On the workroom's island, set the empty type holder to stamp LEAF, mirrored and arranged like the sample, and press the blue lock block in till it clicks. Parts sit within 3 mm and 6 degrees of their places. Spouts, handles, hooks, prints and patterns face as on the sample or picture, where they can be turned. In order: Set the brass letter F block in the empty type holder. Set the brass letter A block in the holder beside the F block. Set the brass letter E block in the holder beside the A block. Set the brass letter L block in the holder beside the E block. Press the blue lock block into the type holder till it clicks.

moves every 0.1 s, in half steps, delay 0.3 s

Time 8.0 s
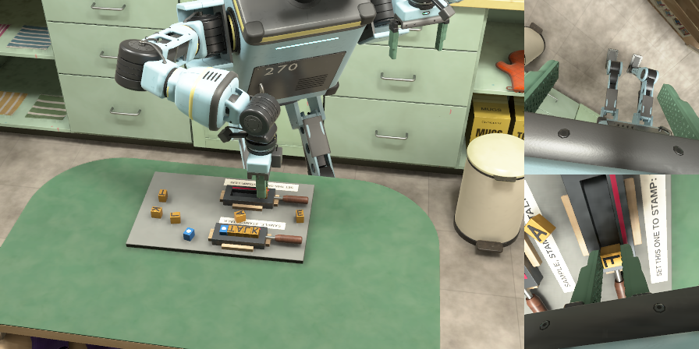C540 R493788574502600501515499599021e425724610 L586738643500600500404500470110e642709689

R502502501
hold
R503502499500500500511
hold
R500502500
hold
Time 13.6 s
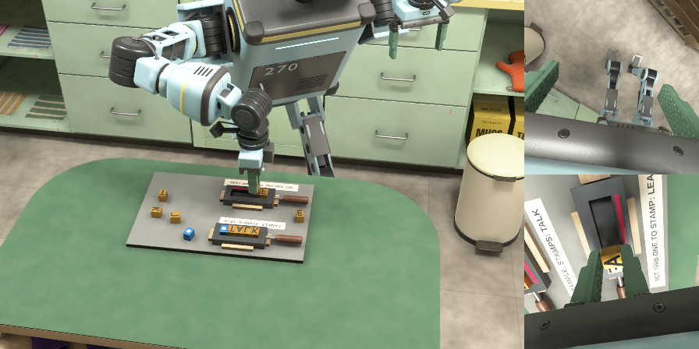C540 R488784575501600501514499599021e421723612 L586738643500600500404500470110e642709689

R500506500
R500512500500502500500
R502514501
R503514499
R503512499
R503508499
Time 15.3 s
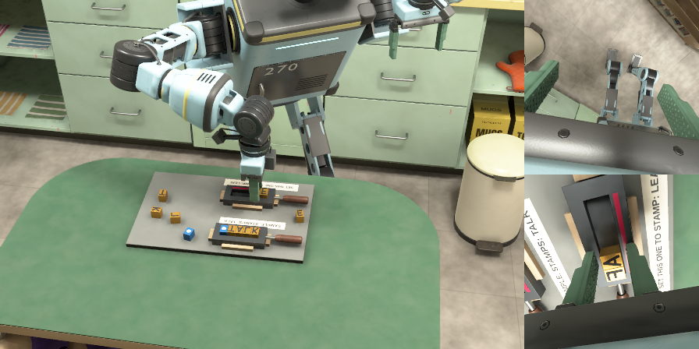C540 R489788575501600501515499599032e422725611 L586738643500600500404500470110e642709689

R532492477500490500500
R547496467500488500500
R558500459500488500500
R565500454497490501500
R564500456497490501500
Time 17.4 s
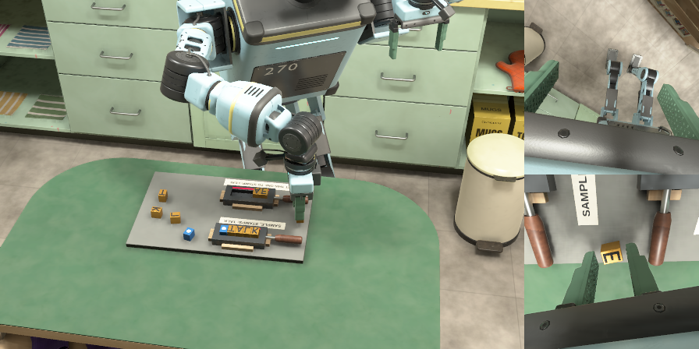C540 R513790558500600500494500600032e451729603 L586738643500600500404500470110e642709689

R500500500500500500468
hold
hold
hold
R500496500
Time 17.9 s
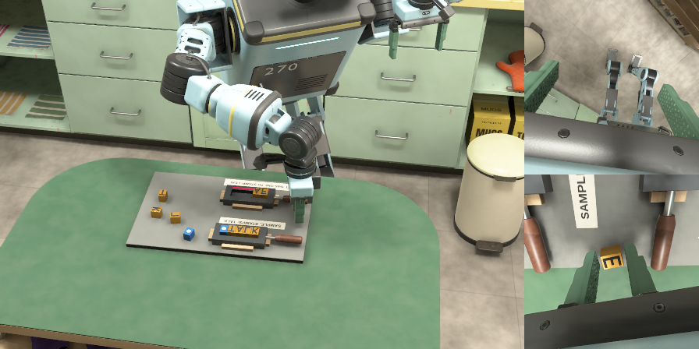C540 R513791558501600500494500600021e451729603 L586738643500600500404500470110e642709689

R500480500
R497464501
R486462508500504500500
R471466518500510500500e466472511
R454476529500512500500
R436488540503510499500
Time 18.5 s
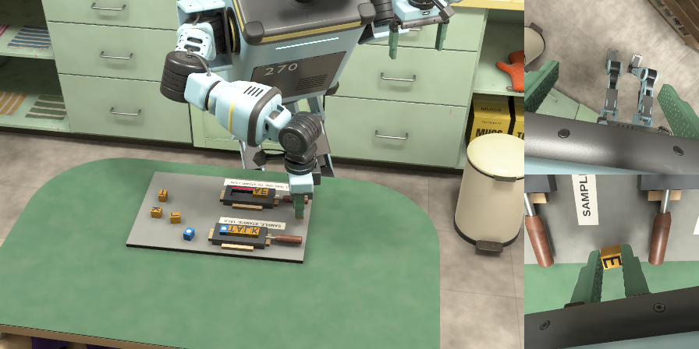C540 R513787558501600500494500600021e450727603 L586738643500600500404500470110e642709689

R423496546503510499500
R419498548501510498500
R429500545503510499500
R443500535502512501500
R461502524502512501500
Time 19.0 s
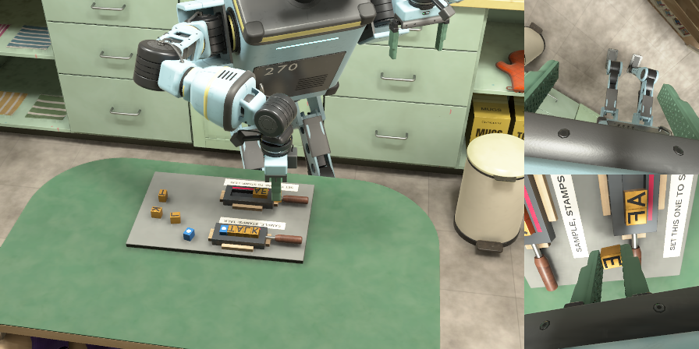C540 R496781568501600500505500600021e428722610 L586738643500600500404500470110e642709689

R475506516502510501500e477498512
R489514507e491502504
R497518501e497502501
R500514500e497502501
hold
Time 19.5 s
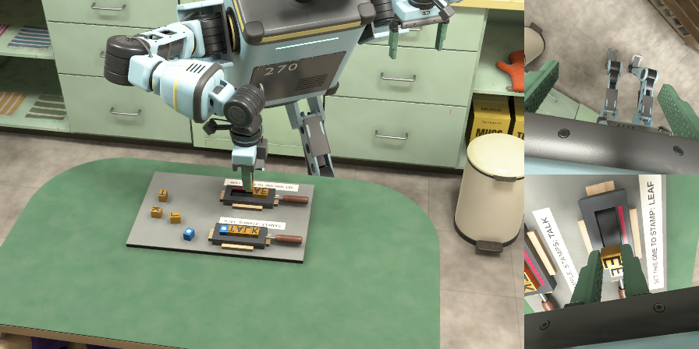C540 R484782575501600501514499599021e417723614 L586738643500600500404500470110e642709689

hold
hold
R501506498
R501512498499502497500
R502514501
R502514501500500500500
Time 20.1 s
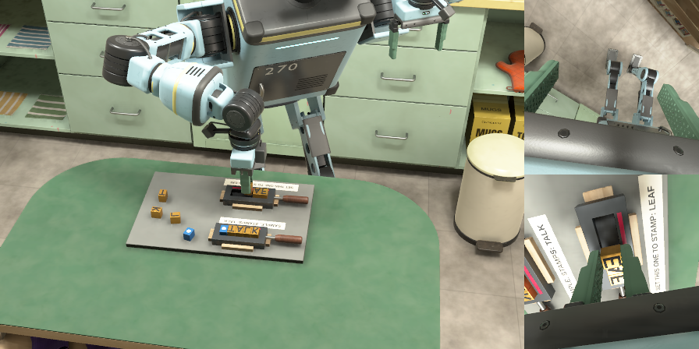C540 R484785576501600501514499599021e417723614 L586738643500600500404500470110e642709689

R504512500
R505508499
hold
hold
R502502501500500500511
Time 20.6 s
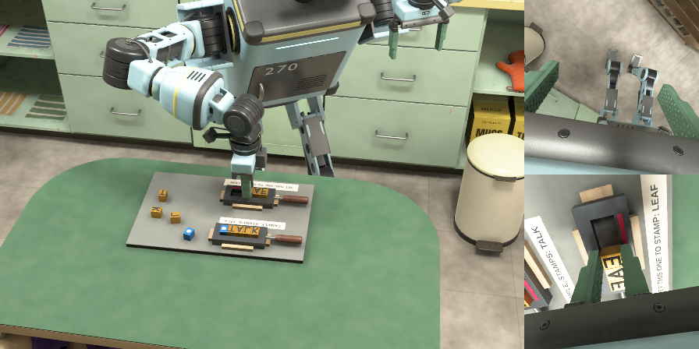C540 R485788575502600501515499599021e418725613 L586738643500600500404500470110e642709688

hold
hold
hold
R498494499
R498480499
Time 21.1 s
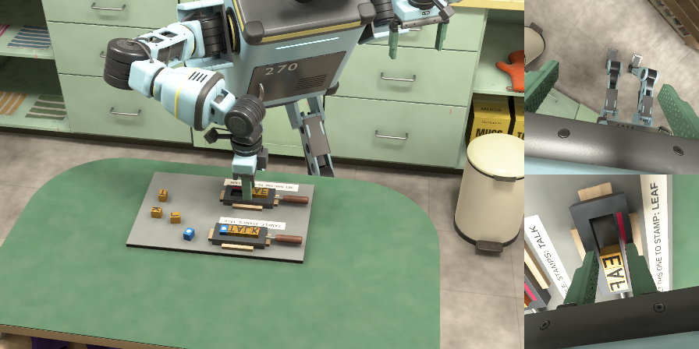C540 R485789575502600501515499599032e418725613 L586738643500600500404500470110e642709689

R493474496500492500500
R480482491498476499500
R460492482498464499500
R439498474500460500500
R424500468500460500500
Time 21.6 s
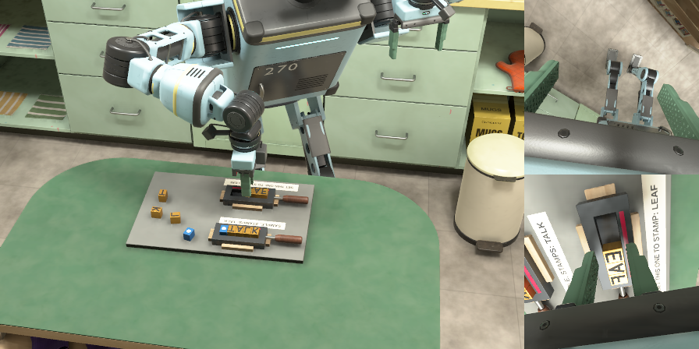C540 R484785575502600501510499600032e417724614 L586738643500600500404500470110e642709689

R413500462500462500500e462510522
R407500461499462502500
R408500459499460502500
R417502464500460500500
R432500470500460500500
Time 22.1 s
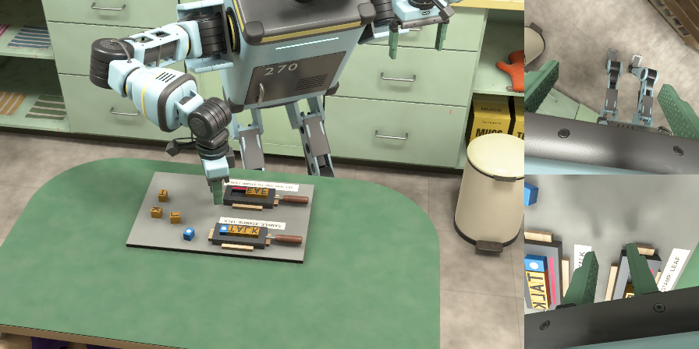C540 R465784566501600501473500596032e408727618 L586738643500600500404500470110e642709689

R450500478499460502500
R467500486499460502500
R482500492500452500500e498496503
R493500496500436500500
R500500500500426500500
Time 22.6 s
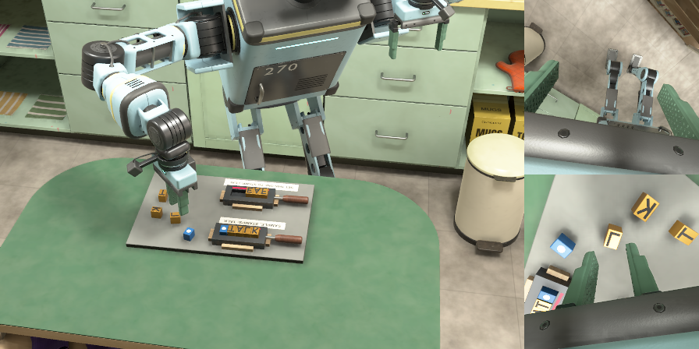C540 R445784558501600500436500577032e402732622 L586738643500600500404500470110e642709689

R500500500498422499500
R500500500500422500500
R500500500500422500500
R503500499500438500500
R500500500500470500500e499496502
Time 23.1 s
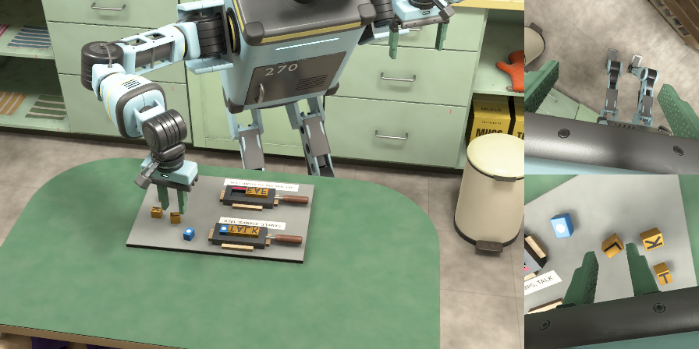C540 R444784558500600500402500520032e402732622 L586738643500600500404500470110e642710688

hold
hold
hold
R501516498
R501528498
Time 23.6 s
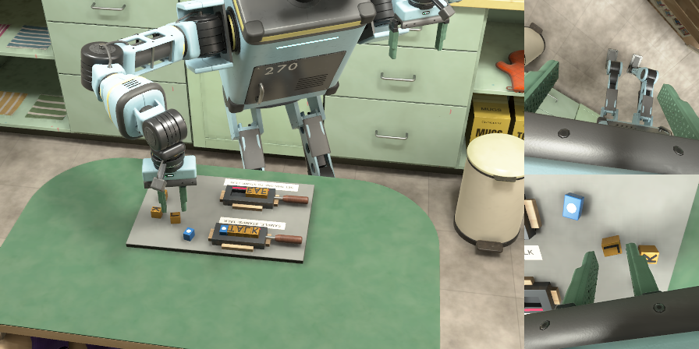C540 R444784557500600500400500492032e401732622 L586738643500600500404500471110e642709689

R500530500
R500522500
R500514500
hold
hold
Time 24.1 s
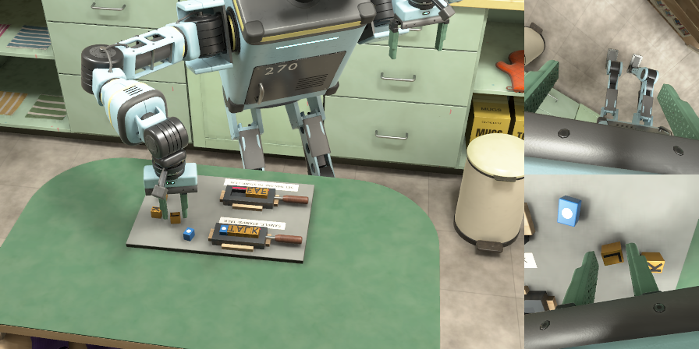C540 R444790557500600500400500492032e401734622 L586738643500600500404500470110e642709689

R500498500501500498468
hold
hold
hold
R500498500
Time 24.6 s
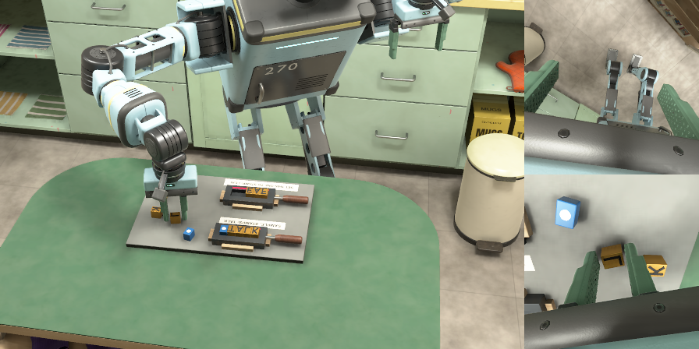C540 R444791557501600500400501492021e401734622 L586738643500600500404500470110e642709689

R500482500
R502464501500502500500
R513460505500516500500
R527468513502532501500
R544478523502538501500e512480495
R560488532500538500500
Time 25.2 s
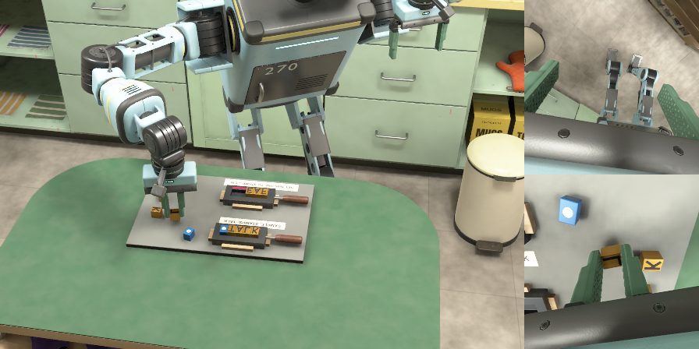C540 R445786557501600500400501494021e402733622 L586738643500600500404500470110e642709689

R572494539500538500500
R580498541500540500500
R582500542500540500500
R578500540501540498500e529482485
R565500535501540498500e528478488
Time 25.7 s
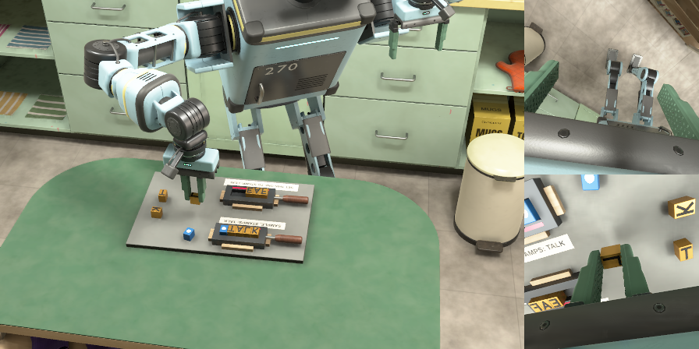C540 R458781564501600501403501526021e404729620 L586738643500600500404500470110e642709689

R551498527500538500500e525484489
R537498519503538499500
R524500511503542499500
R510500506500556500500
R503500502500570500500
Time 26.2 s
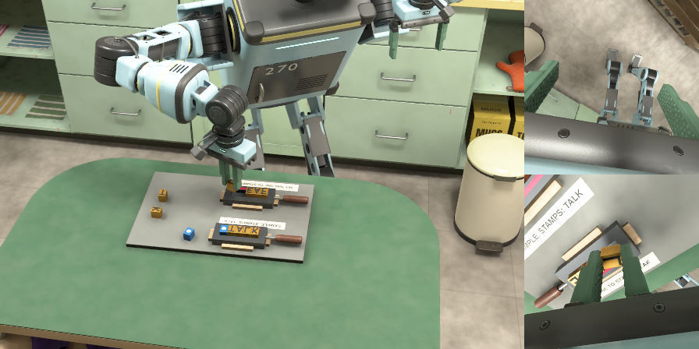C540 R477781574501600500420501560021e412725616 L586738643500600500404500470110e642709689

R500500500502578501500e500488504
R498500499501580503500
R500498500501578503500
R500502500502572501500
R500512500500546500500
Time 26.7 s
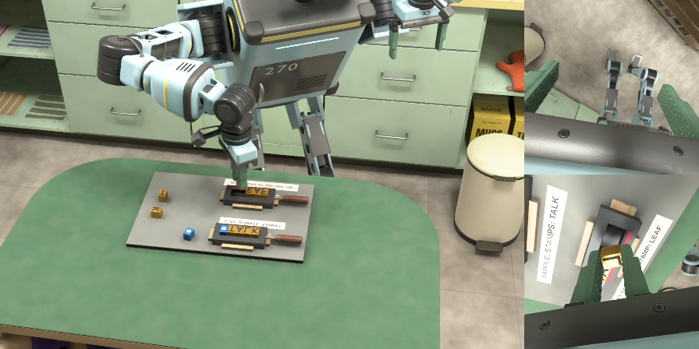C540 R480781576502600501472499596021e414723616 L586738643500600500404500470110e642709689

R498522499
R498518499
R500506500500500500500
hold
hold
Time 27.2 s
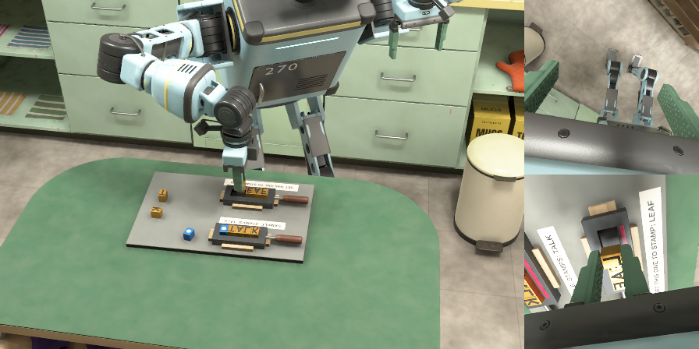C540 R480784576502600501515499599021e414723616 L586738643500600500404500470110e642709689

R502502501498500499500
R502506501497502498500
R500510500e499496502
R500512500
R503510499
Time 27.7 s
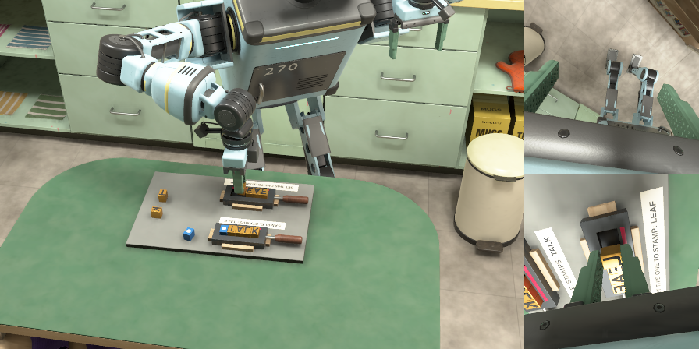C540 R480785576502600500515499599021e414724616 L586738643500600500404500470110e642709689

R502510501
R503508499
R504506500
R503504499
hold
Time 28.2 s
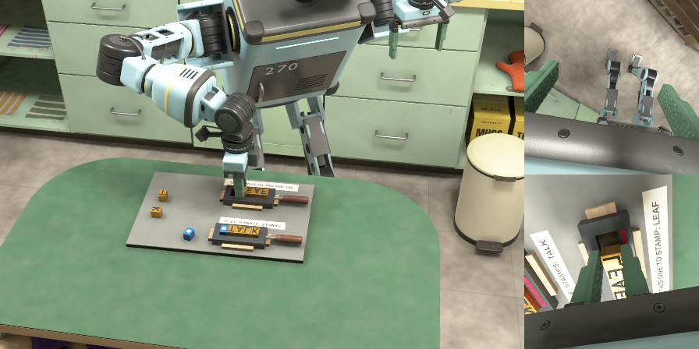C540 R481788576503600500516500599021e414724616 L586738643500600500404500470110e642709689

hold
R502502501500500500511
hold
R500502500
hold
R500492500
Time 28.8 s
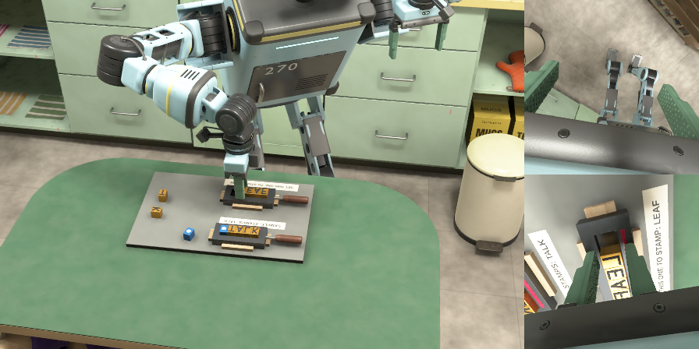C540 R481789576502600499515500599032e414724615 L586738643500600500404500470110e642709689

R500480500
R495476493500502500500
R484482484502508501500
R471492470502510501500
R459496456499512502500
R445500443499512502500
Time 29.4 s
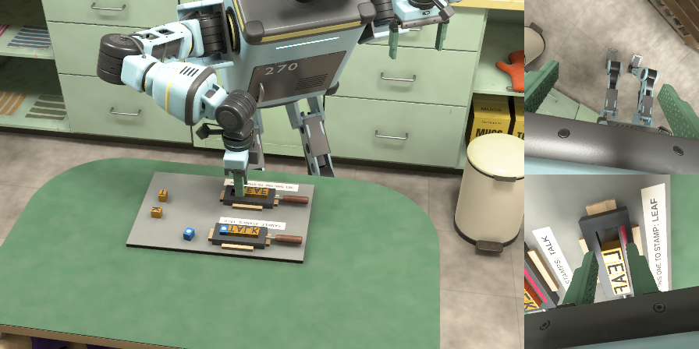C540 R480785575502600500517500599032e414723616 L586738643500600500404500470110e642709689

R436500434500510500500
R433500432502510501500e501506498
R435500433501512503500e510500494
R442500440499512502500
R453500450499512502500
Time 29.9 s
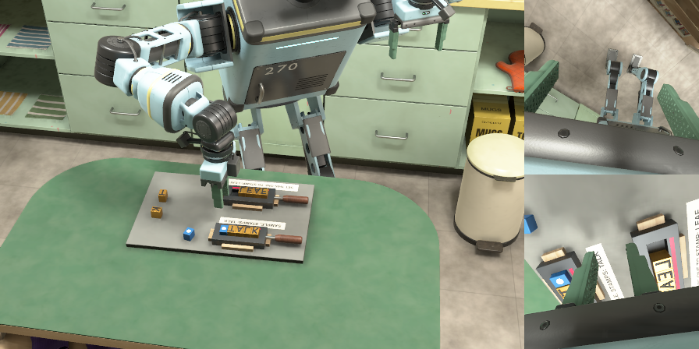C540 R468784562502600500526500596032e412725616 L586738643500600500404500470110e642709689

R464500461499512502500
R477500475499510502500
R486502488499508502500
R494500494
hold
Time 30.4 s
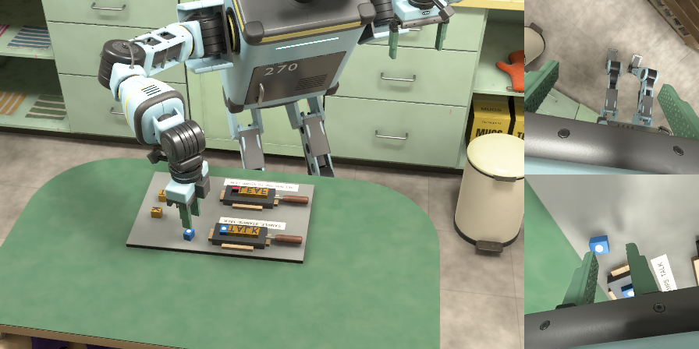C540 R454784547501600500537499593032e415727614 L586738643500600500404500470110e642709689

hold
R501514498500502500500
R501528498500504500500
R501532498
R500524500
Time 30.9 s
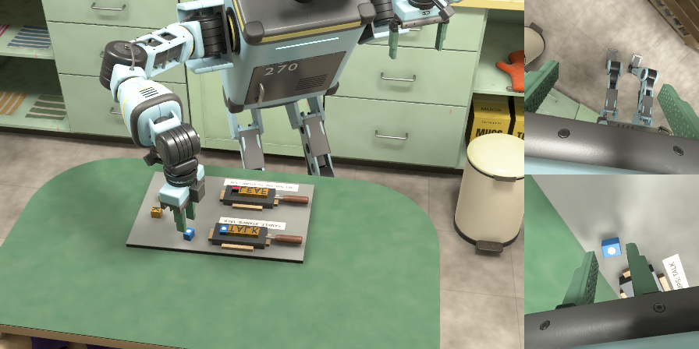C540 R452784545500600500541500591032e416728613 L586738643500600500404500470110e642709688

R499512502
hold
hold
R500500500500500500468
hold
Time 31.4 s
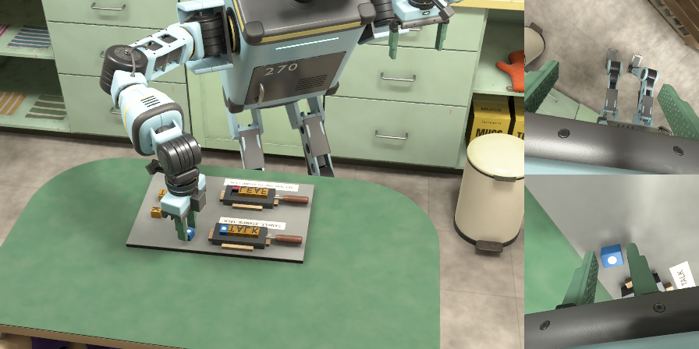C540 R452790545500600500542500591032e415730613 L586738643500600500404500470110e642709688

hold
hold
R500498500
R501482498
R502464501
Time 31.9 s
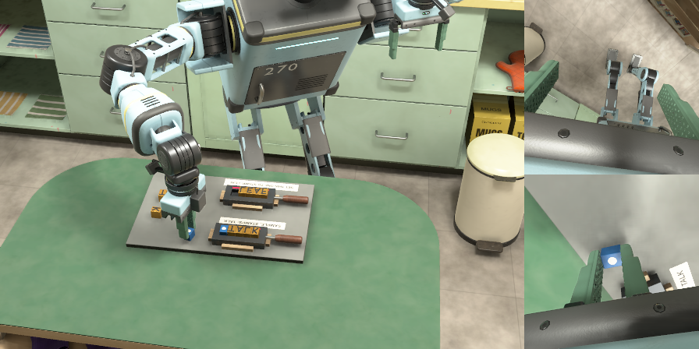C540 R452790545500600500542500591021e415730613 L586738643500600500404500470110e642709689

R508460509500496500500
R518466522500490500500
R530478540500488500500
R541488553501488498500e482486515
R549496563501488498500e486486513
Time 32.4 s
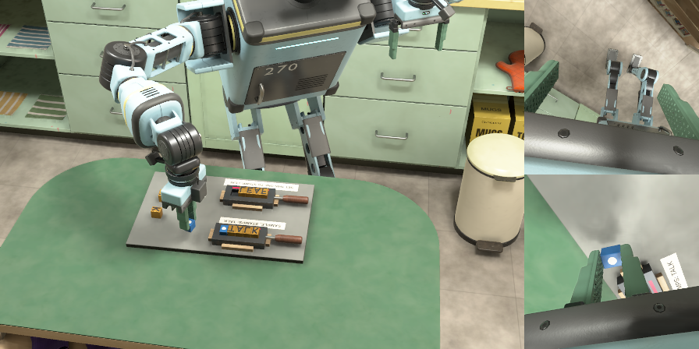C540 R453784547500600500540500592021e415727614 L586738643500600500404500470110e642709688

R553498569501488498500e486488513
R553500572501488498500
R553500569501486498500
R545500558501486498500e496510500
R534500545501488498500e499510497
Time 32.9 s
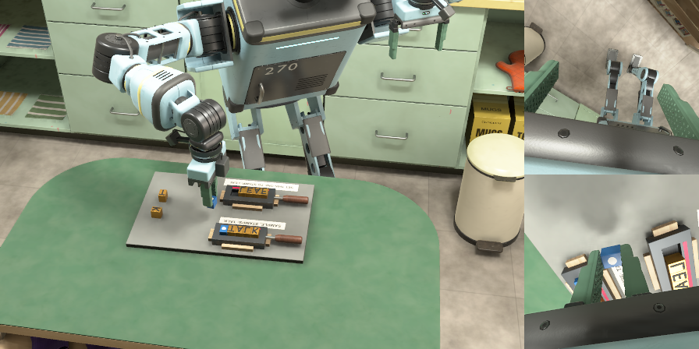C540 R467781565501600500528500596021e410723618 L586738643500600500404500470110e642709689

R523504532502488501500e501504498
R516506521500488500500
R508514509
R501520503
R500516500
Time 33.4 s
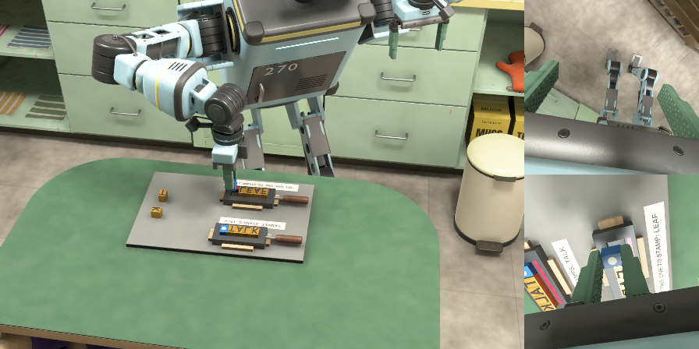C540 R476782576501600500516500599021e410725618 L586738643500600500404500470110e642709689

hold
hold
hold
R498502499502498501500
R500506500
R500510500
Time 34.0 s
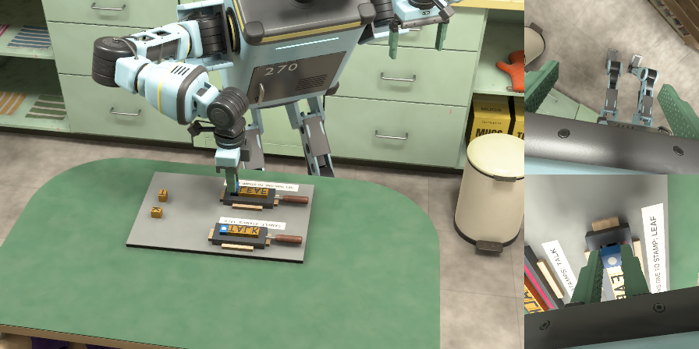C540 R476785577502600500515500599021e410726617 L586738643500600500404500470110e642709689

R500512500
R500512500
R500510500
R500508500
R500506500
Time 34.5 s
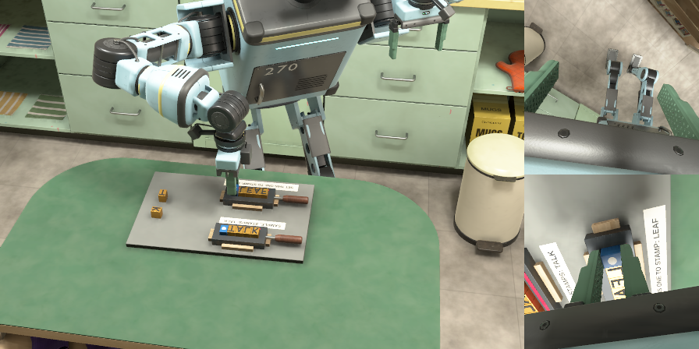C540 R476787577501600501514499599021e410727617 L586738643500600500404500470110e642709688

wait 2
R500510500
R500514500
R499518502
R499520502
R499524502
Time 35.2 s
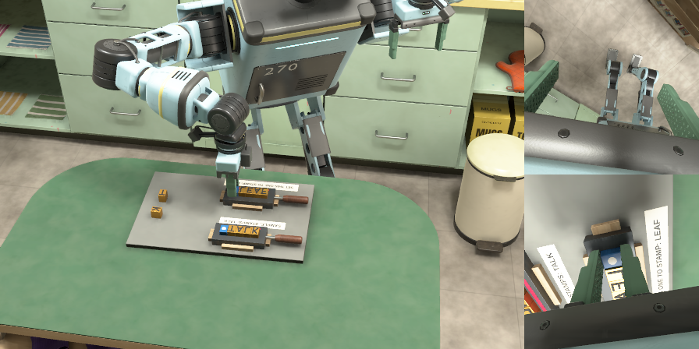C540 R476788577501600500514499599021e410727617 L586738643500600500404500470110e642709688

R499526502
hold
hold
R499530502
R499534502
R499538502
R499542502
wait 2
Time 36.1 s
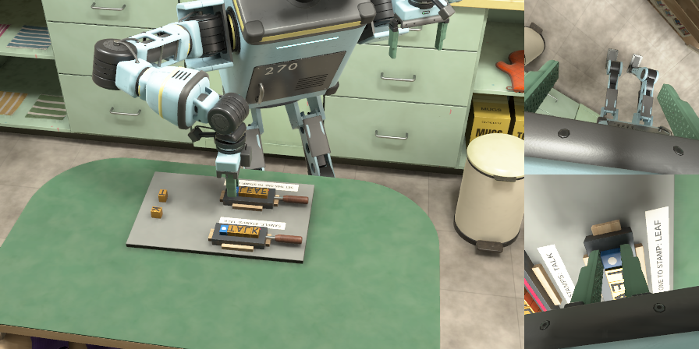C540 R476788577501600499514500599021e410728617 L586738644500600500404500470110e642709688

R499526502
R499510502
R499502502
R499496502
hold
R500496500
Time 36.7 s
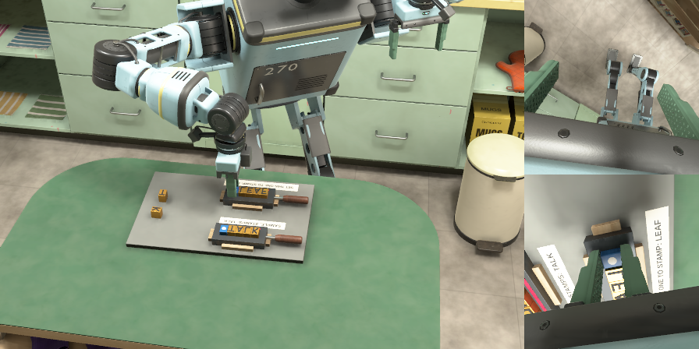C540 R476788577501600500514500599021e410728617 L586738643500600500404500470110e642710689

hold
hold
R500498500
R500500500500500500511
hold
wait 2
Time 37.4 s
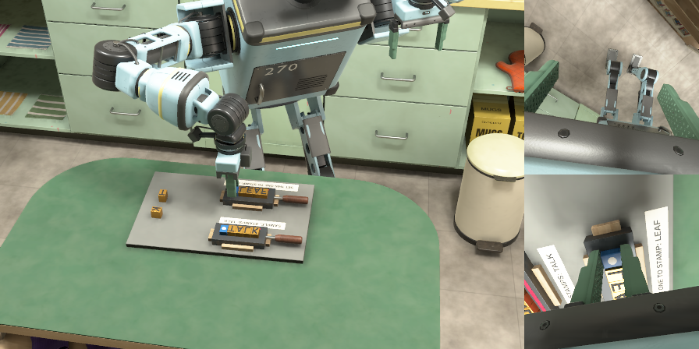C540 R476788577501600501514499599022e410728617 L586738643500600500404500470110e642709688

R500498500
R500484500
R503468499e505480503
R515448497
R530430492
R545424486
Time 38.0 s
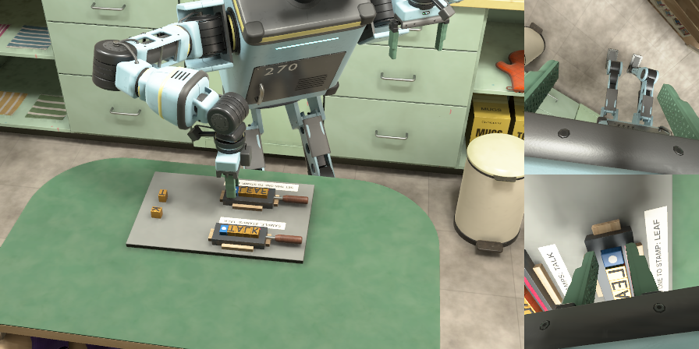C540 R476787577501600501514499599032e410727617 L586738643500600500404500471110e642709688

R553426484
R557436482
R554450482
R539468488
R525482493e527484497
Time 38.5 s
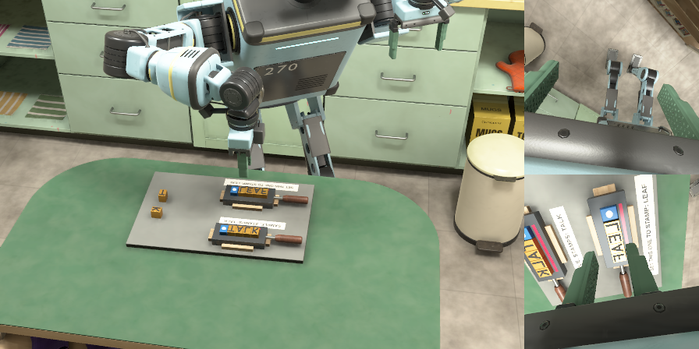C540 R485769574501600501514499599032e419719615 L586738643500600500404500470110e642709688

R511492497
hold
R500500500
hold
hold
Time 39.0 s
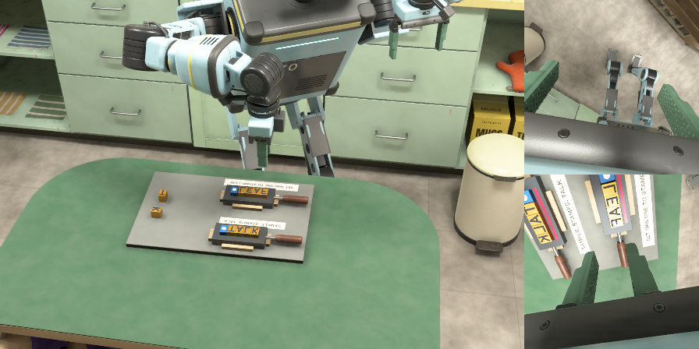C540 R495760571501600501514499599032e429714612 L586738643500600500404500470110e642709688

hold
hold
hold
hold
hold
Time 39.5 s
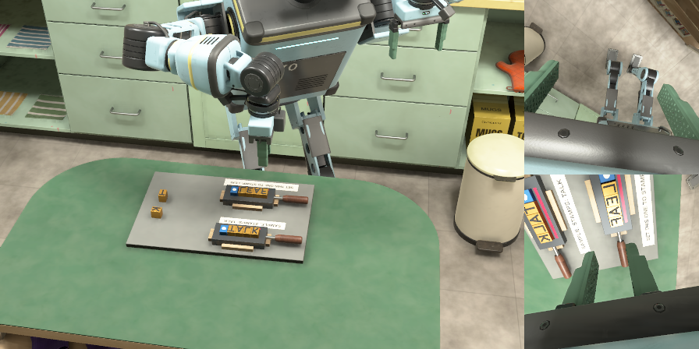C540 R495760571501600501514499599032e429714612 L586738643500600500404500470110e642709689

hold
hold
hold
hold
hold
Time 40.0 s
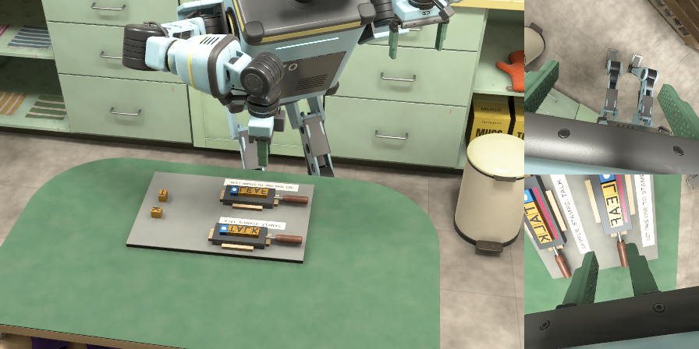C540 R495760571501600501514499599032e429714612 L586738643500600500404500470110e642709689

done
